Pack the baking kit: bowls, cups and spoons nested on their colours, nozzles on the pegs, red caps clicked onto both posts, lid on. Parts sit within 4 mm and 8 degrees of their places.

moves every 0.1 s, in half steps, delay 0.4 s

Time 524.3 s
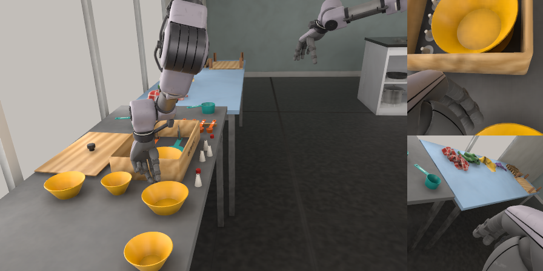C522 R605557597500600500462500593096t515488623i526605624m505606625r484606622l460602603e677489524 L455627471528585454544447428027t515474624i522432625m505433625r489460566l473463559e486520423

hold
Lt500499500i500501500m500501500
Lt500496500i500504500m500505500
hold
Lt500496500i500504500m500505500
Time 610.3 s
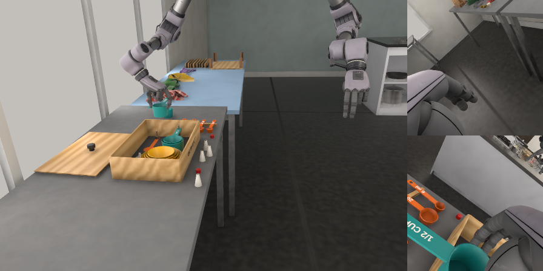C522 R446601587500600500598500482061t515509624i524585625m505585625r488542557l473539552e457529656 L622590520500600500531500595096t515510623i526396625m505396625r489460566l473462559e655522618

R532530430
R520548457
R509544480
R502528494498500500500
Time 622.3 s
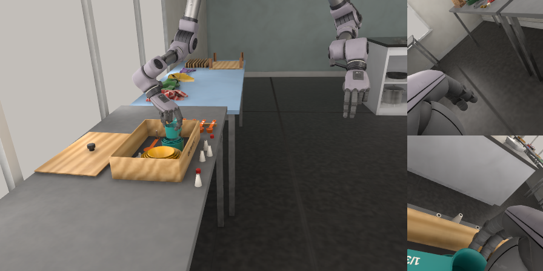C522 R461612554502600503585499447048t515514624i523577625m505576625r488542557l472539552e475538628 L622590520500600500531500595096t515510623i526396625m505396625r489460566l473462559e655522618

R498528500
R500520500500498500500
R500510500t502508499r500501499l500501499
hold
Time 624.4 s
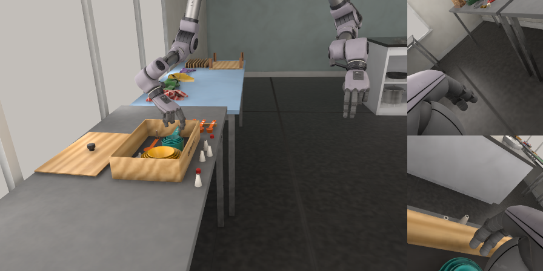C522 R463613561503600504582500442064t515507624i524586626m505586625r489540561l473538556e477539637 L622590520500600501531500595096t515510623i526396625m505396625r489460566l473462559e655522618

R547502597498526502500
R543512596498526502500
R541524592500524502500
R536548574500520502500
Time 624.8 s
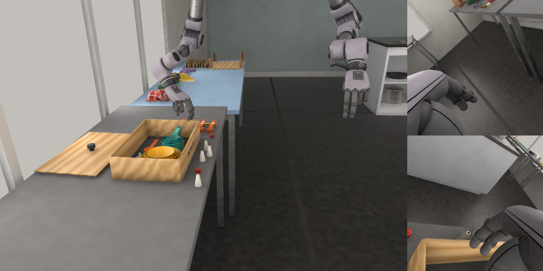C522 R473610582502600502569500428064t515507624i524586626m505586625r489540565l473538559e485536666 L622590520500600501531500595096t515510623i526396625m505396625r489460566l473462559e655522618

R525568553498514502500
R513560527
R503542510500502500500
R502522500
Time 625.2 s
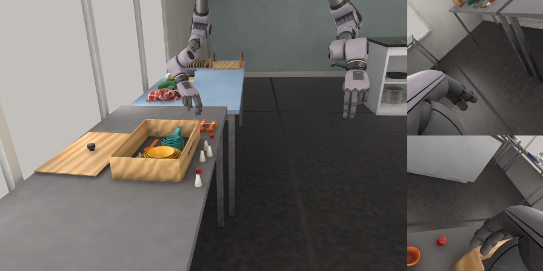C522 R483613603501600500554500416064t515507624i524586626m505586625r489540566l473538559e496526687 L622590520500600501531500595096t515510623i526396625m505396625r489460566l473462559e655522618

R500508500
hold
hold
R500510500t500501500
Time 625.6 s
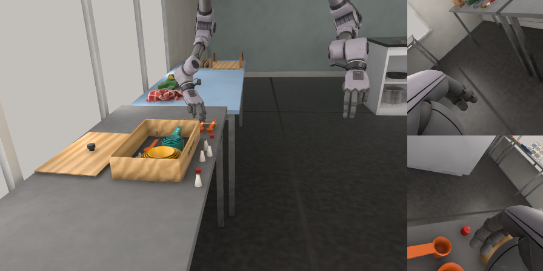C522 R486625611500600499548499412064t515507624i524586626m505586625r489540566l473538559e500526687 L622590520500600500531500595096t515510623i526396625m505396625r489460566l473462559e655522618

R500522502502500500500t500506500i500498500m500498500r500500499l500500499
R502534502t500501500i500499500m500499501r500499500l500500501
R502542500r500499500l500500501
R500538500t500498500r500500501l500500501
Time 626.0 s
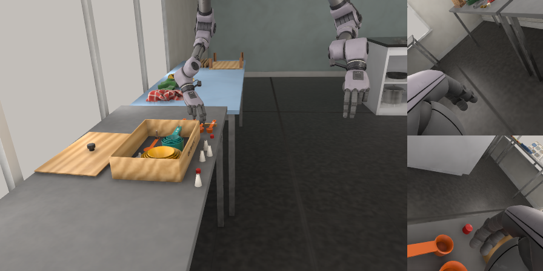C522 R486626611500600499548499412064t515507624i524586626m505586625r489540566l473538559e500527686 L622590520500600500531500595096t515510623i526396625m505396625r489460566l473462559e655522618

R498528500r500501500
R500514500l500500499
hold
hold
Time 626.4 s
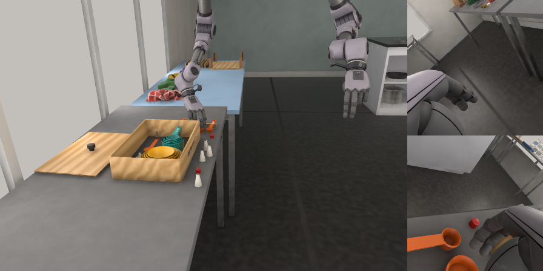C522 R487633611500600500548500412061t515509624i524585626m505585625r489539566l473538560e500529682 L622590520500600500531500595096t515510623i526396625m505396625r489460566l473462559e655522618

hold
Rt500504500i500497500m500496500
Rt500505500i500495500m500495500
Rt500505500m500495500
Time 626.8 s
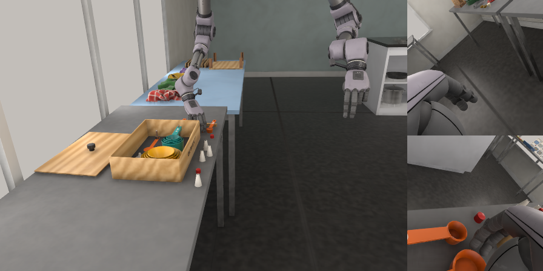C522 R486637611500600500548500412061t515508624i524585626m505585626r489540566l473538559e499531680 L622590520500600500531500595096t515510623i526396625m505396625r489460566l473462559e655522618

Rt500505500i500495500m500494500
Rt500504500i500495500m500494500
Rt500504500i500495500m500494500
Rt500504500i500495500m500494500
Rt500499500i500499500m500497500
Rt500504500i500498500m500498499r500500499
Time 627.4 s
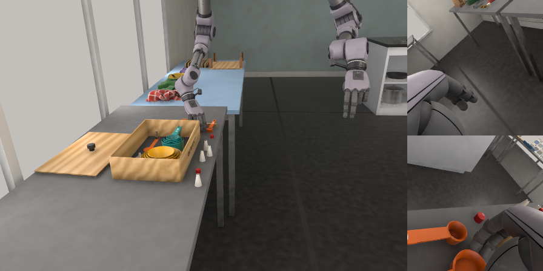C522 R486637611500600500548500412049t515514624i523579626m505578626r489540566l473538559e499530680 L622590520500600500531500595096t515510623i526396625m505396625r489460566l473462559e655522618

Rt500506500r500500497l500500498
R500492500t500508499i500497499m500498499
R500478500m500497499r500500497l500500497
R500456500t501506499r500500497
R498428500m500496499l500500498
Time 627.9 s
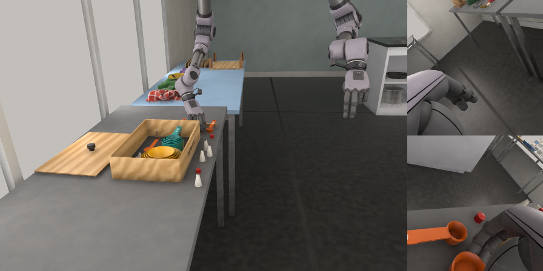C522 R486637611500600500548500412046t515514625i523576626m505574626r489540566l473538559e499530680 L622590520500600500531500595096t515510623i526396625m505396625r489460566l473462559e655522618

R492412494r500501498l500501498
R481408481
R464424464
R445444445500498500500
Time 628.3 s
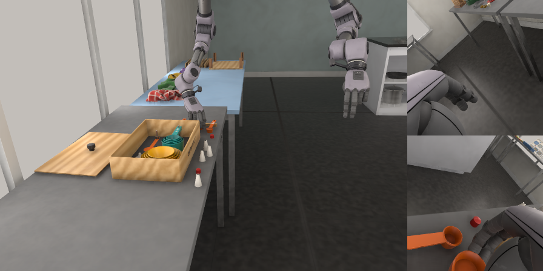C522 R487632611500600500548500412044t515516624i523576625m505574625r489540562l473538556e500529683 L622590520500600500531500595096t515510623i526396625m505396625r489460566l473462559e655522618

R436470434500496500500
R432488430
R428496428500498500500
R426498428500496500500
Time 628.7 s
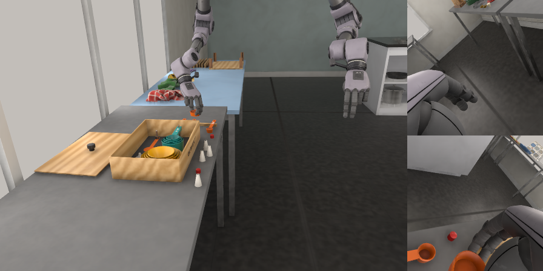C522 R482613607500600500548500412044t515516624i523575625m505574625r488541560l473538554e496524690 L623590520500600501531500595096t515510623i526396625m505396625r489460566l473462559e655522618

R428500428
R430500428500498500500
R430500428500498500500
R428500428498496502500
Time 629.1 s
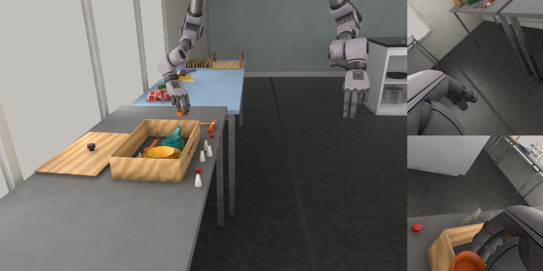C522 R467609592500600501550500413044t515516624i523575625m505574625r488541560l473539554e482529680 L622590520500600500531500595096t515510623i526396625m505396625r489460566l473462559e655522618

R428502428
R430506430500498500500
R441520443
R462542462500498502500
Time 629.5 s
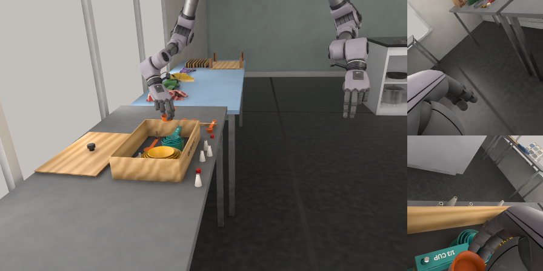C522 R452609576500600501552500415044t515516624i523575625m505574625r488541560l473539554e470533663 L622590520500600500531500595096t515510623i526396625m505396625r489460566l473462559e655522618

R485550483
R496536494
R498520500
hold
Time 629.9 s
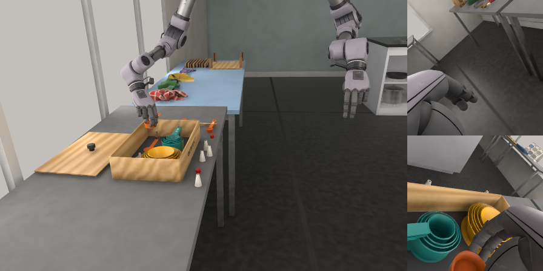C522 R436611561501600500554500416044t515516624i523575625m505574625r488541560l473539554e462533643 L622590520500600500531500595096t515510623i526396625m505396625r489460566l473462559e655522618

hold
hold
R502510500502498498500
R502518500504498498500
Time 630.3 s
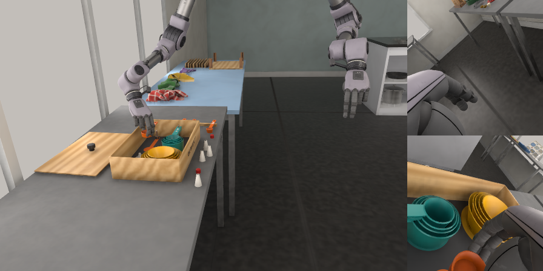C522 R434619559500600500554500416044t515516624i523575625m505574625r488541560l473539554e462533634 L622590520500600500531500595096t515510623i526396625m505396625r489460566l473462559e655522618

R502524500
R500528502
R500528500
R500526498
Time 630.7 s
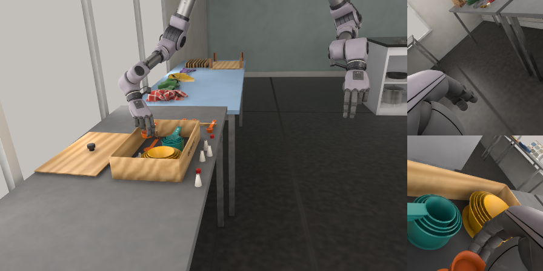C522 R434620559500600501555500416044t515516624i523575625m505574625r488541560l473539554e462533633 L622590520500600500531500595096t515510623i526396625m505396625r489460566l473462559e655522618

R500524500
R500520500
R500510500
hold
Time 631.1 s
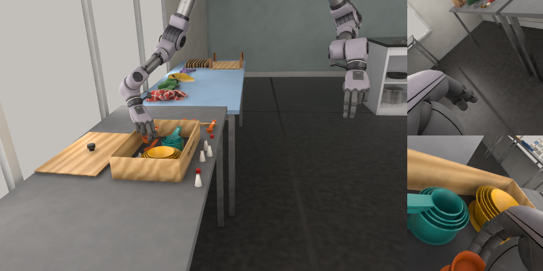C522 R434626559501600502555501416044t515516624i523575625m505574625r488541560l473539554e463533627 L622590520500600500531500595096t515510623i526396625m505396625r489460566l473462559e655522618

hold
hold
R498510500
R498520500
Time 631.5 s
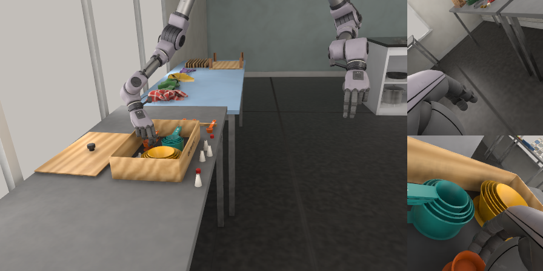C522 R435630559501600502555501416044t515516624i523575625m505574625r488541560l473539554e462532622 L622590520500600500531500595096t515510623i526396625m505396625r489460566l473462559e655522618

R500520500
R500514500
R500508500
hold
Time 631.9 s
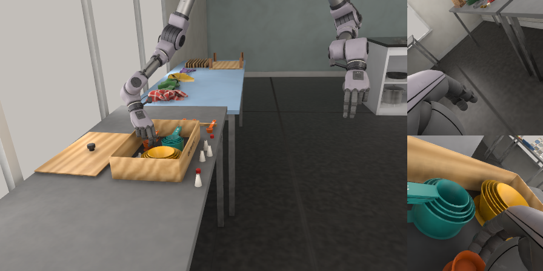C522 R434631559500600502555501416044t515516624i523576625m505574625r488541560l473539554e462531621 L622590520500600500531500595096t515510623i526396625m505396625r489460566l473462559e655522618

hold
hold
Rt500503500i500499500m500499500
R500502500t499500500i500499500m500499500
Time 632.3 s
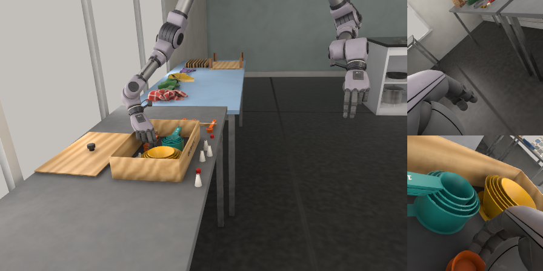C522 R434635559500600502555501416044t515516624i523576625m505574625r488541560l473539554e461529615 L622590520500600500531500595096t515510623i526396625m505396625r489460566l473462559e655522618

Rt500499500i500501500m500501500
R500502500i500501500
Rt500499500i500502500m500502500
R500496500t500499500
R500484500t500495500i500505500m500505500
R500468504t500495500i501506500m500508500r500499503l500499502
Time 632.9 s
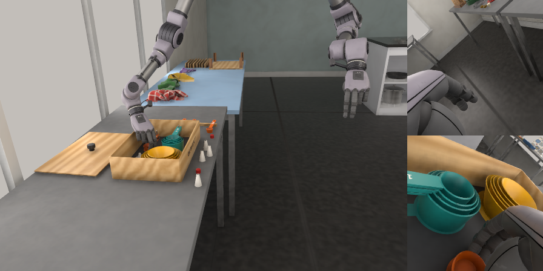C522 R434635559500600502555501416046t515514624i523576625m505574626r488541560l473539554e461529614 L622590520500600500531500595096t515510623i526396625m505396625r489460566l473462559e655522618

R503446510t500497500r500499504l500499504
R507430518r500499505
R516424535l500500503
R523426555500502500500
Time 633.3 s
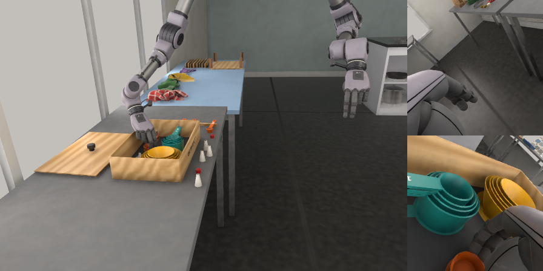C522 R435634559500600502555501416050t515513624i523578625m505577625r488541560l473539554e461530617 L622590520500600500531500595096t515510623i526396625m505396625r489460566l473462559e655522618

R534438574500504498500r500500501
R539458586498504498500
R541474592498504498500
R543488596500504498500
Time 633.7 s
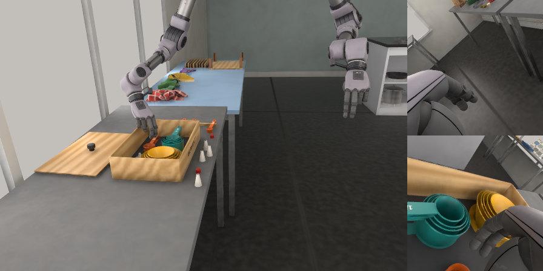C522 R436619563500600502555502416059t515510624i524583625m505584625r489540565l473538558e463534638 L622590520500600501531500595096t515510623i526396625m505396625r489460566l473462559e655522618

R543498596500504500500
R543506598498504500500
R541516594498504500500
R541528594500504500500
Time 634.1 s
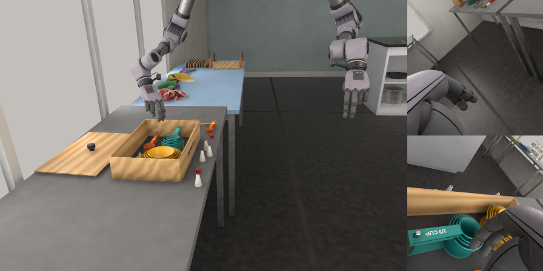C522 R444609581500600501552501415059t515510624i524583625m505584625r489540566l473538559e463529666 L622590520500600501531500595096t515510623i526396625m505396625r489460566l473462559e655522618

R538546580500504498500
R529564564
R518564541500502500500
R509550521
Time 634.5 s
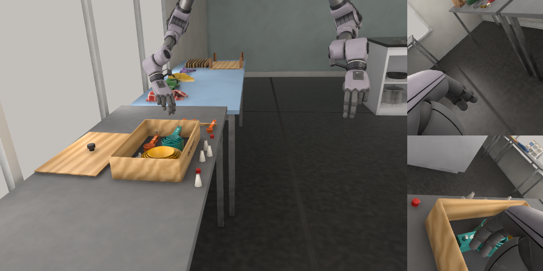C522 R453610602500600501550501413059t515510624i524583625m505584625r489540566l473538559e465520686 L622590520500600501531500595096t515510623i526396625m505396625r489460566l473462559e655522618

R502528504
hold
R500502500
hold
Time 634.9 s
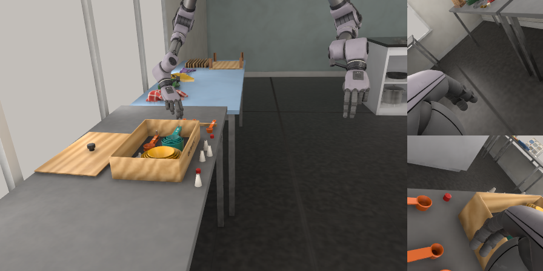C522 R460622617500600501548500412059t515510624i524583625m505584625r489540566l473538559e473519690 L622590520500600500531500595096t515510623i526396625m505396625r489460566l473462559e655522618

Ri500499500m500499500
R500506500t500501500
R500516500t501509499i500496500m500496499r500500499
R498532500t500502500i500498500m500498500r500499500
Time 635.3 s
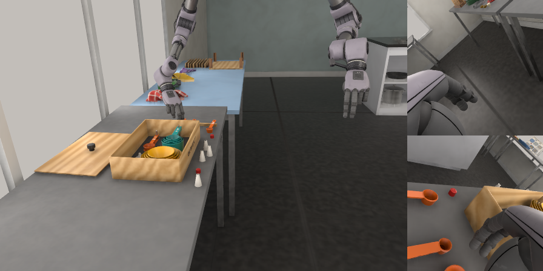C522 R461626617500600501548500412059t515510624i524583625m505584625r489540566l473538559e474521688 L622590520500600500531500595096t515510623i526396625m505396625r489460566l473462559e655522618

R498544500t500505500i500497500m500497500r500500499
R500542500t500498500i500500501m500500501r500500501
R502532500t500499500
R500520500i500501500
hold
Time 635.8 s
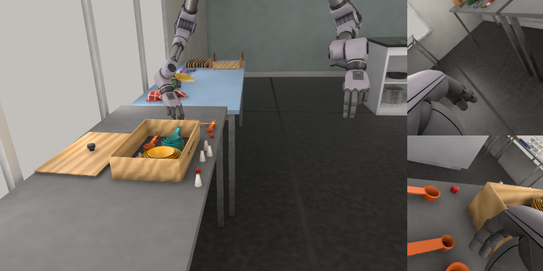C522 R460630617500600501548501412051t515515624i524581625m505581625r489540566l473538559e475523686 L622590520500600500531500595096t515510623i526396625m505396625r489460566l473462559e655522618

Rm500500499
hold
Rm500499500
Rt500504500i500496500m500496500
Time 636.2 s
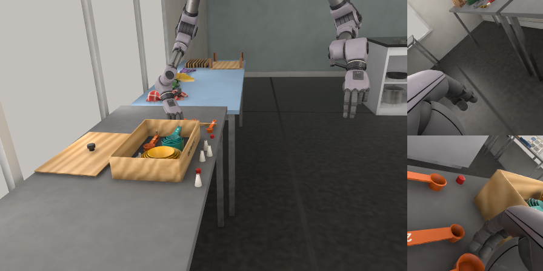C522 R460637617500600501548500412052t515513624i524581626m505581626r489540566l473538559e476527680 L622590520500600500531500595096t515510623i526396625m505396625r489460566l473462559e655522618

Rt500505500i500495500m500495500
Rm500495500
Rt500504500i500495500m500495500
Rt500504500i500495500m500495500
Ri500495500m500495500
Rt500504500i500495500m500495500
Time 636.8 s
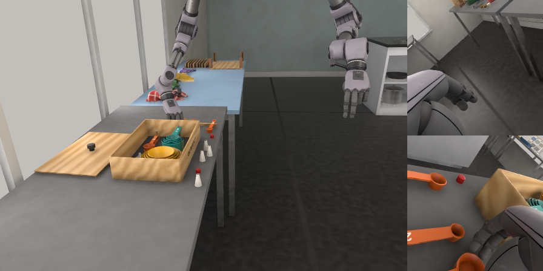C522 R460637617500600501548501412047t515516624i523578625m505578625r489540566l473538559e476527680 L622590520500600500531500595096t515510623i526396625m505396625r489460566l473462559e655522618

Rt500499500i500499500m500495500
Rt500501500i500499500m500499500
Rt500506499i500498499m500499499r500500498l500500499
R500490500r500500497l500500498
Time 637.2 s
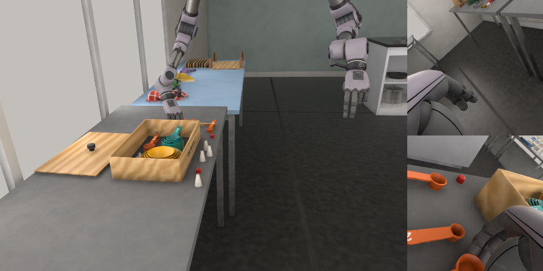C522 R460637617500600501548501412037t515520624i523573625m505572625r489540566l473538559e476527680 L622590520500600500531500595096t515510623i526396625m505396625r489460566l473462559e655522618

R500472500i500497499
R496446494t501505500i500497500m500498500r500500497l500500498
R493420484l500501498
R484412465498498500500r500501498
R477416445
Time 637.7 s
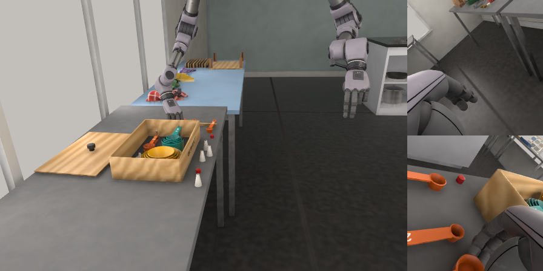C522 R460636617500600501547501412036t515520624i523572625m505570625r489540565l473538558e476527681 L622590520500600500531500595096t515510623i526396625m505396625r489460566l473462559e655522618

R468432426500496500500
R463452414t500505499r500500499l500500499
R457470404500496500500
R455486401r500500499
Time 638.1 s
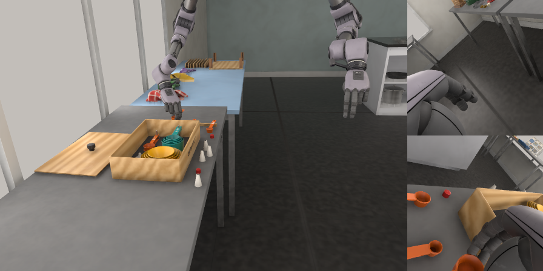C522 R458621613500600500548500412035t515520625i523572626m505570625r489540562l473538556e471520689 L622590520500600501531500595096t515510623i526396625m505396625r489460566l473462559e655522618

R455494399500496500500i500496499m500497499l500500499
R457500400
R457504400498496500500
R457506400
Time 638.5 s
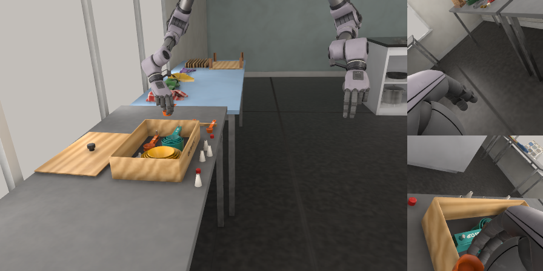C522 R450609595500600500550500414035t515520625i523572626m505570626r489541561l473539555e464523680 L622590520500600500531500595096t515510623i526396625m505396625r489460566l473462559e655522618

R462520418500498502500
R473542442500498502500
R486546467
R495534488
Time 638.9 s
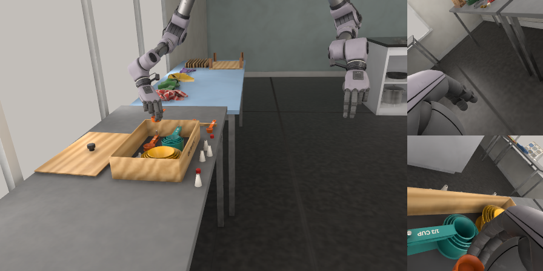C522 R441609573501600500553500415035t515520625i523571625m505570625r488541560l473539554e462531657 L622590520500600500531500595096t515510623i526396625m505396625r489460566l473462559e655522618

R500522500
hold
hold
hold
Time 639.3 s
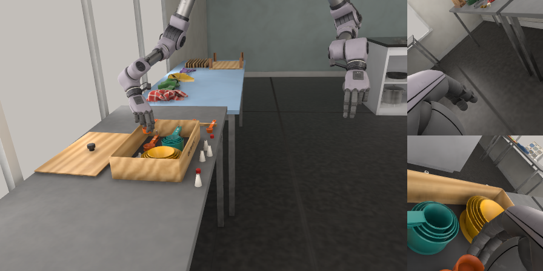C522 R434616559500600500554500416035t515520625i523571625m505570625r488541560l473539554e462533636 L622590520500600500531500595096t515510623i526396625m505396625r489460566l473462559e655522618

hold
R500504500502500500500
R500508500504500498500
R502510500504500498500
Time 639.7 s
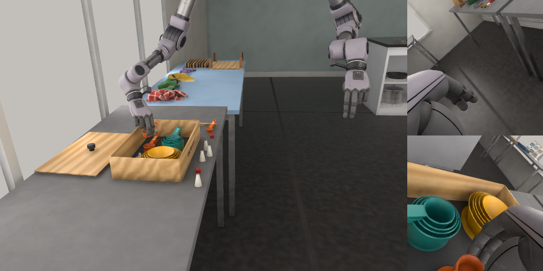C522 R434619559500600500554500416035t515520625i523571625m505570625r488541560l473539554e463534634 L622590520500600500531500595096t515510623i526396625m505396625r489460566l473462559e655522618

R500512500504500498500
R500518500
R500526500
R500530500
R500530500
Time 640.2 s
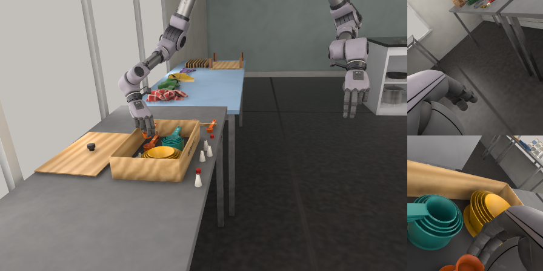C522 R435621559501600502554501416035t515520625i523571625m505570625r488541560l473539554e463534632 L622590520500600500531500595096t515510623i526396625m505396625r489460566l473462559e655522618

R498524500
R500520500
R500510500
hold
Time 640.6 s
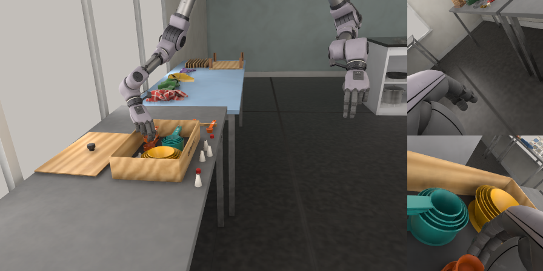C522 R435626559501600503554502416035t515520625i523571625m505570625r488541560l473539554e463533627 L622590520500600500531500595096t515510623i526396625m505396625r489460566l473462559e655522618

hold
Rt501506499i500498500m500498500
hold
R498500500
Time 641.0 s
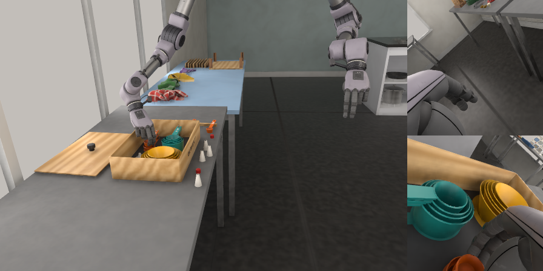C522 R435630559501600503554502416035t515520625i523571625m505570625r488541560l473539554e462532622 L622590520500600500531500595096t515510623i526396625m505396625r489460566l473462559e655522618

R496500500
R496500498
R498500496
R502500496
